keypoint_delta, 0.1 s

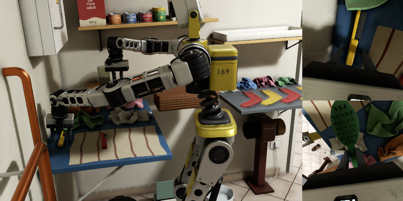R -183 396 1472, 0 100 0, -100 0 9, 22. L -427 568 1234, -14 97 20, 98 11 16, 56. Base. Camera 588, -2 31 95, 100 5 0

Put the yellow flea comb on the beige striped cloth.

R500500500491499501509499499 L500503500 B500500500
